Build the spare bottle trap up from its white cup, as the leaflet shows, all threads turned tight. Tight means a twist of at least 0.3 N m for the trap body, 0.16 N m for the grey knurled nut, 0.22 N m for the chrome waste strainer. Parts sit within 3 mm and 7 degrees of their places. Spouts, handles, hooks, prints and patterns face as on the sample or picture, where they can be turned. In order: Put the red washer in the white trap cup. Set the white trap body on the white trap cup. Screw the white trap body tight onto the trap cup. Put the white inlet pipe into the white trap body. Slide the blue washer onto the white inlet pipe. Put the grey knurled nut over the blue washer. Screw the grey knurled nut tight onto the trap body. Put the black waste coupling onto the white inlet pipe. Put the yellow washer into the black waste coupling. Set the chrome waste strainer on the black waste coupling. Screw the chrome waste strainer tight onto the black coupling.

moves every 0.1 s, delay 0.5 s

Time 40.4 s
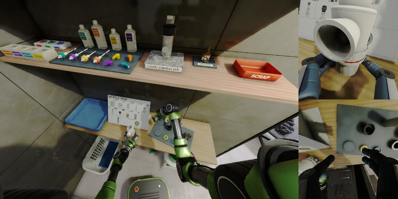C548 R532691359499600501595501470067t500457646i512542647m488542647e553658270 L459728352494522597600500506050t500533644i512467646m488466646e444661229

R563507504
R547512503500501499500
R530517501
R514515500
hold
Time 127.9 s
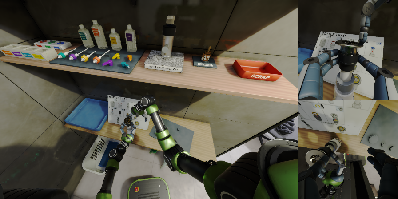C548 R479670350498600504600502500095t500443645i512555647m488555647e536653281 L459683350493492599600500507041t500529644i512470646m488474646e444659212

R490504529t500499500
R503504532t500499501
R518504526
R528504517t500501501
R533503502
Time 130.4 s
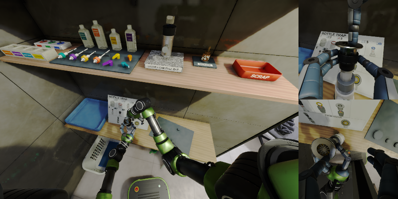C548 R473671347498600504600502504083t500449646i512549647m488549647e533653280 L459683350493492599600499507041t500529644i512470647m488474646e444659212

R470506510500475499500
R484513505500474499500
R495513501501469499500 Lt500472491i500528490
R500508500501466500500
R501503499500473500500
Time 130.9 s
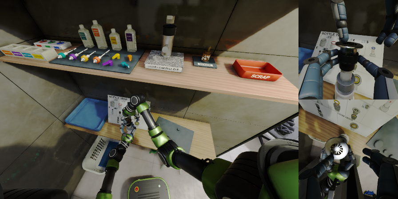C548 R461669351499600503593499536066t500458646i512541647m488541647e525646289 L459683350493492599600500507041t500529644i512470647m488474646e444659212

R501501499500484500500
hold
hold
R501499499
hold
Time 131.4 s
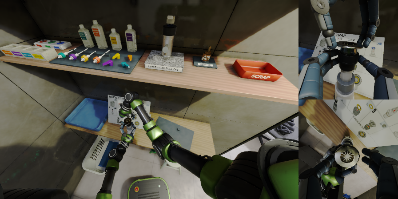C548 R459673352499600504574498568066t500457646i512541647m488541647e520641294 L459683350493492599600500507041t500530645i512470646m488474646e444659212

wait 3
R499500498t500508500i500492500m500492500
R498500498500501500500t500502500i500498500m500498500
R498500498500502500500t500507499i500495500m500495500
R499500499500503500500t500511498i500493499m500493499
R500500499500509500500t500515497i500490498m500490498
R501499499500516501500m500491498
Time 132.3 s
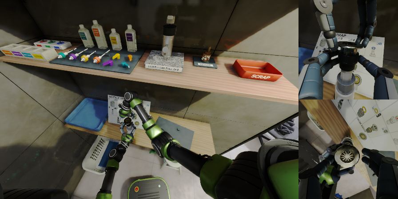C548 R459673352499600504570498572064t500458646i512540647m488540647e520640295 L459683350493492599600500507041t500530645i512470646m488474646e445659212

R501499499500523501500t500518497i500487498m500486498
R501499500500527501500
R501499500500529501500
R502500499500528501500t500515496m500485497
R502500498500520501500i500490498m500484497
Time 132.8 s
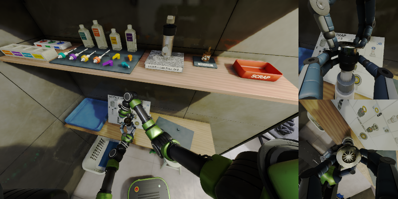C548 R458673352500600504574498568054t500464645i512535646m488535646e520641294 L459683350493492599600500507041t500530645i512470646m488474646e445659212

hold
R501500497
hold
hold
hold
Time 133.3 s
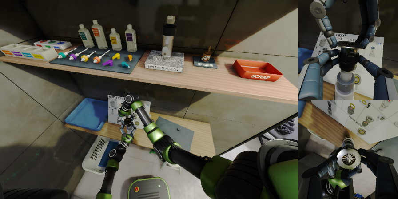C548 R458673353499600504592499538049t500467645i512531646m488535647e523644290 L459683350494492600600500506041t500530645i512470646m488474646e445659211

R501499499500500500500
hold
hold
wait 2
R501500497t500510498i500495499m500488498
R501500496t500503500i500498500m500497500 L500502500
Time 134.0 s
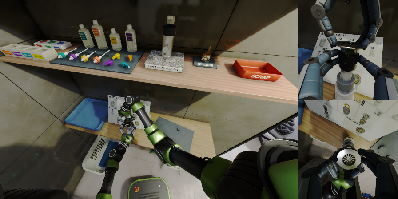C548 R458673353499600504594499533049t500467644i512531646m488535647e523645290 L459683349494492600600500506041t500530645i512470646m488474646e445659211

R501500496499500500500t500499500i500501500m500501500
R501500496499499500500t500498500i500502500m500502500 L501502501
Rt500497500i500503500m500503500
R501499498500498500500t500496500i500504500m500504500
R501493498t500487501i500515500m500512500
R502484498t500483501i500522499m500515500
R506473497i500520499m500512500
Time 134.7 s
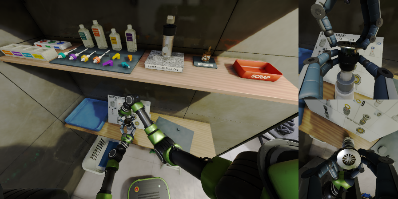C548 R458673353499600504594499533053t500465645i512532646m488537647e523645290 L459683350494492600600500506041t500530645i512470646m488474646e445659211

R512466496i500509500
R523470493i500500501
R532478491i500497501
R534488490i500497500
R529494491
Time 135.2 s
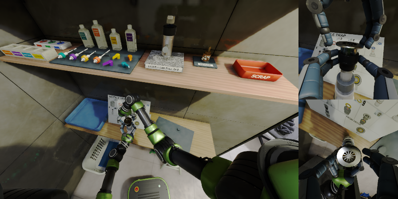C548 R458671352499600504594499535082t500451646i512550647m488549647e523644290 L459683350493492599600500507041t500530645i512470646m488474646e444659212

R519497494
L501502499
hold
hold
hold
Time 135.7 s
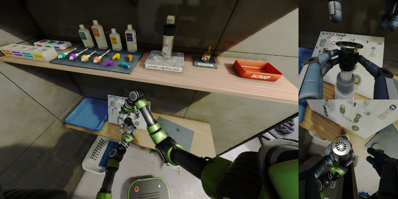C548 R468661349499600504594500535090t500446646i512553647m488553647e527646289 L459683350493492599600500507041t500530645i512470646m488474646e444659212

hold
hold
hold
hold
L501501499t500485497i500515496m500511497
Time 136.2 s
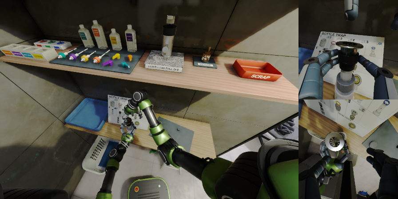C548 R471661348499600504594499535089t500446646i512553647m488553647e528647288 L459683350493492599600500507041t500530645i512470646m488474646e444659212

L501500499t500499500i500501500m500501500
Lt500501500i500499500m500499500
L501500498t500502500i500497500m500497500
L502500492t500503500i500496500m500496500
L502500484t500508500i500492500m500489500
L503501472t500516500i500485500m500482500
L503501463t500517500i500484500m500481500
L504503457
L504502456
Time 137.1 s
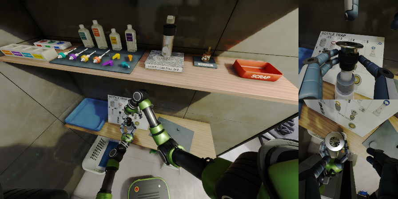C548 R471661348499600504594499535089t500446646i512553647m488553647e528647288 L459683350493493599600500507046t500533645i512468646m488472646e444659211

L503502462m500497500
L502501471
L502501482
hold
hold
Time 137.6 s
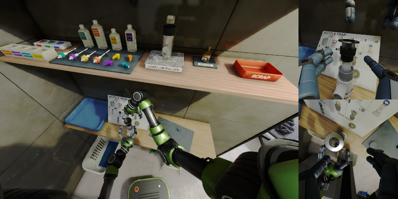C548 R471661348499600504594499535089t500446646i512553647m488553647e528647288 L460684338493493599600500507082t500550645i512451647m488452647e443655200

hold
hold
hold
hold
hold
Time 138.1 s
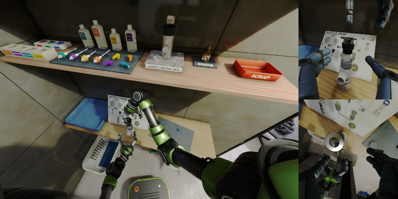C548 R471661348499600504594499535089t500446646i512553647m488553647e528647288 L461685329493493599600500507085t500551645i512450646m488450647e442652194

hold
hold
hold
L502499499
hold
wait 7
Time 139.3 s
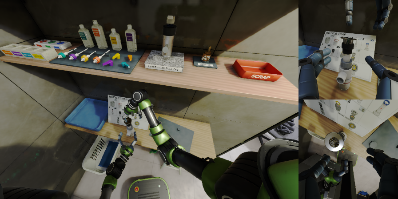C548 R471661348499600504594499535089t500446646i512553647m488553647e528647288 L461685329493493599600500507085t500551645i512450646m488450647e442652194

hold
hold
hold
hold
hold
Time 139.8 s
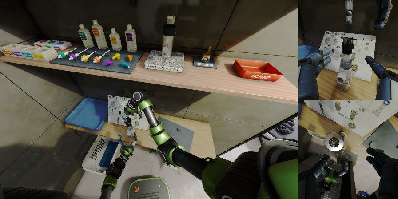C548 R471661348499600504594499535089t500446646i512553647m488553647e528647288 L461685329493493599600500507085t500551645i512450646m488450647e442652194

hold
hold
hold
hold
hold
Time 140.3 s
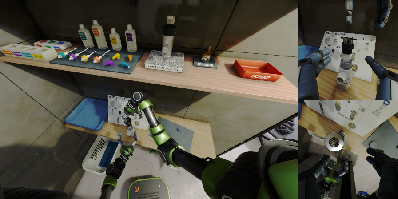C548 R471661348499600504594499535089t500446646i512553647m488553647e528647288 L461685329493493599600500507085t500551645i512450646m488450647e442652194

done
